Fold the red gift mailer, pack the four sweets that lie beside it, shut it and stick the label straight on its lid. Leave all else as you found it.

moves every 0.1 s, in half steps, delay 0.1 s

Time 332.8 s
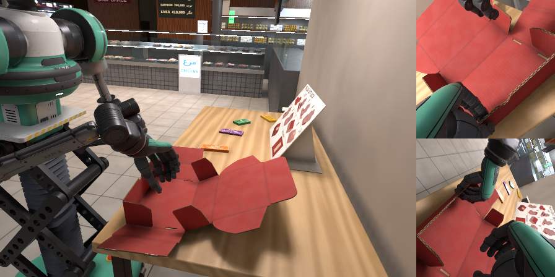C523 R473592385535593496513500599031t515524624i521570625m504570625r488570622l473573609e380568337 L453614427481598505405480525000t515460623i517447624m505448624r487451622l472450609e402586504

Lt501472486i503518492m500506497r501505498
R502500500
R518504502 L500500500
R536508503 L502496502
R546508505 L516496518
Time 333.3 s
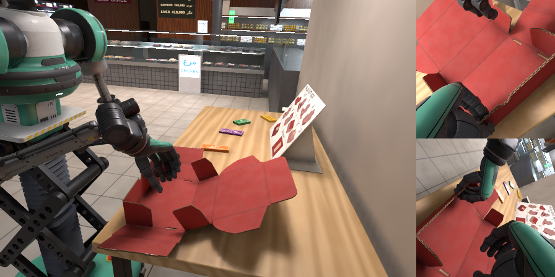C523 R474592385535593496513500599031t515524624i521570625m504570625r488570622l473573609e381568338 L453614427481598505405480525000t515460623i518447625m504448624r487451622l472450609e402586504

R546508505 L529498534i502517492r501504498
R546508505 L535500541500502500500
R546508505500498498500 L531500540
R544508505 L520510526t500473487i502519491m500505498
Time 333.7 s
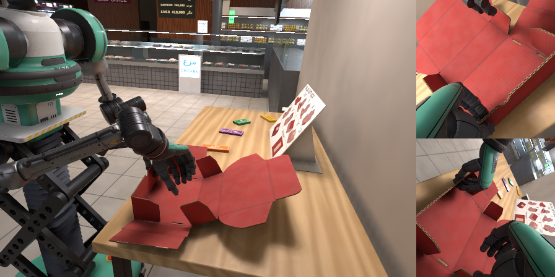C523 R484594386535594496513500599031t515524624i521570625m504570625r488570622l473573609e390569341 L458614432481598505405480525000t515460623i517447625m504448624r487451622l472450609e403585507

R540508505 L508518510
R526504504 L500516502i501517492
Li499513494
Li498511495m500503499r501502499
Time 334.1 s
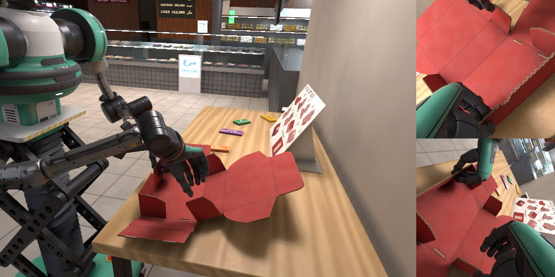C523 R492595387536593496512500599031t515524624i521570625m504570625r488570622l473573609e397568345 L461615436481598505405481525000t516461624i522448625m504449624r487453621l472450609e404585510

hold
R504506500
R514530502 L500518500502500506500t499472486i499513494r500503498
R526556504500498500500t500503500i500498500m500498500r500497500l499498500 L502520498502502510500
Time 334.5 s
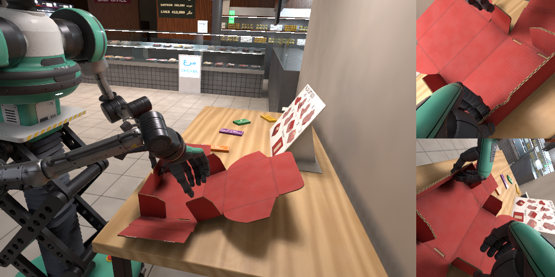C523 R492596387536593496512500599031t515524624i521570625m504570625r488570622l473573609e397568345 L461615436481598505405481525000t516461624i521448625m503449624r488452621l472450609e403585510

R528562502t500508500i500492500m500492500r500491500l499492500 Lt503470485i498515493m501506496
R524552500t500504500i500496500m500497500r500495500l500494500
R512530498t501509498i500496499m501498499r500495500l500494500 L496518500
R504510498t500501500i500498500m500498500
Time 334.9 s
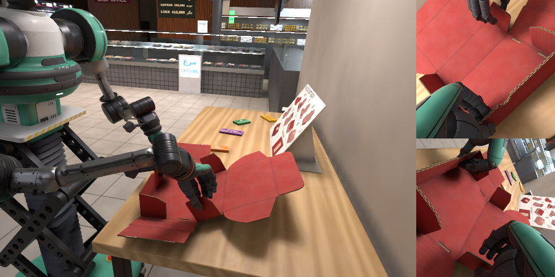C523 R497608388536593496511500599020t515530624i521564625m504565625r488564622l472566609e399569349 L462615435478597505406478526000t516462624i522449624m504451623r487454620l472450609e405585509

Rt500502500i500496500m500496500r500495500l500495500
Rr500494500l500494500
Rt500503500i500496500m500496500r500494500l500494500
R502502500i500496500m500496500r500494500l500494500
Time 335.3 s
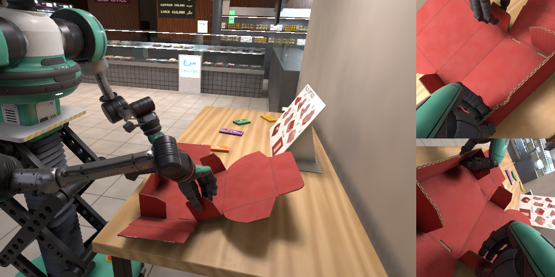C523 R497608388536593496511500599013t515532624i521560625m504561625r488558622l472560609e399570350 L461615435478597505406478526000t516462624i522449624m504451623r487454620l472450609e405585509

Rt500503500i500496500m500496500r500494500l500494500
Rt500503500i500496500m500495500
Ri500496500m500496500
Rt500499500i500495500m500495500
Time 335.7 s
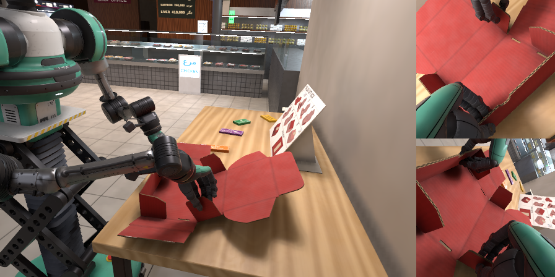C523 R497609388536593496511500599005t515535624i521555625m504556625r487552622l472553609e399570350 L461615435478597505406478526000t516462624i522449624m504451623r487454620l472450609e405585509

Rt500501500m500497500l500499500
Rt501513496i500495498m500498499r500497499
Rt503525490i499490494m501496497r501496498l500499500
Rt504530486i499486493m501494496r501494497
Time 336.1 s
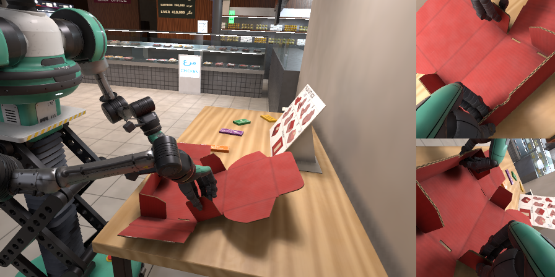C523 R497609388536593496511500599000t515538624i521552625m504552625r487552622l472552609e399570350 L461615435478597505406478526000t516462624i522449624m504451623r487454620l472450609e405585509

Rt503527487i499486493
Rt503527487i497485493m500493496l500499500
Ri495486493
Rt503528486m500494497
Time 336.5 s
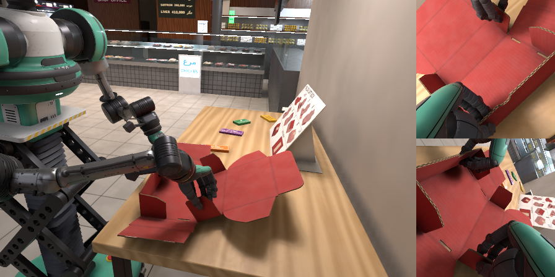C523 R497608388536593496511500599000t516538624i528550624m504551624r488551622l472552609e399570350 L461615435478597505406478526000t516462624i522449624m504451623r487454620l472450609e405585509

R498502500500500498500
R488504500498500488500 L498518498502502504500
R474506500498500476500i492485492 L500518498504502506500
R466510501498500470500e424528487 L500518500
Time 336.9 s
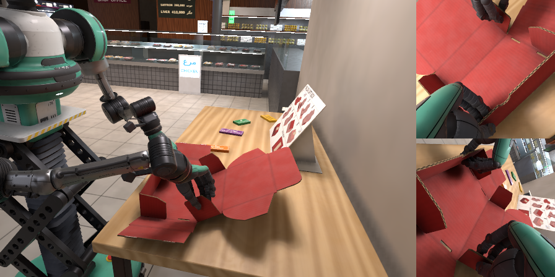C523 R496608388542591495511500599000t516538623i527550624m504551624r487551622l472551609e397571349 L462615435477597506407477527000t516462624i522449624m504451623r487454620l472450609e405585509

R464514501496500468500
R466518503496502468500
R468520502495502466500
R468524500497500466500
